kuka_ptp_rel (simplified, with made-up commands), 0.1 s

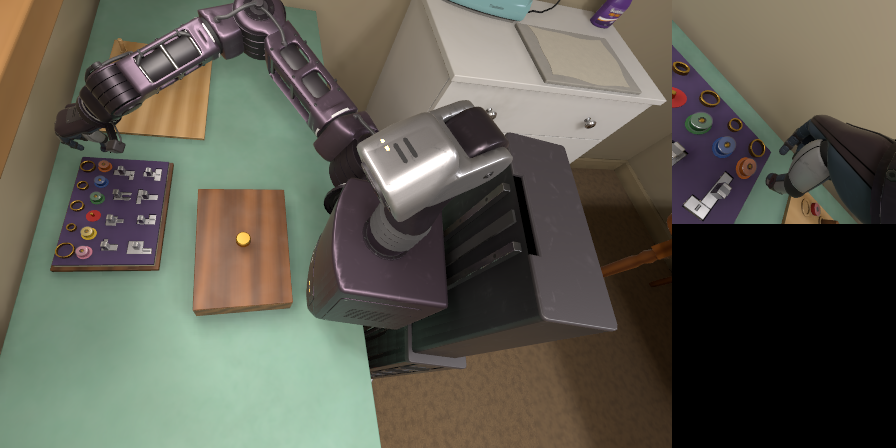R joints 109 48 -117 99 65 -53 48, 586 -206 859, 5 -16 -99, 98 20 1, 17, tips 13 19 104, 13 60 105, 5 37 61, -8 34 54, -18 32 49. Torso joints 524. Base. Camera 195 201 1490, -16 -47 -87, -97 -9 23

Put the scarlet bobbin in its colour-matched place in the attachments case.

PTP_REL {A1 -0.97, A2 1.34, A3 0.55, A4 -4.36, A5 5.49, A6 2.65, A7 -10.48}
GRIP(17.0)
SET_ring({ring_x 0.1, ring_y -1.2, ring_z 1.6})
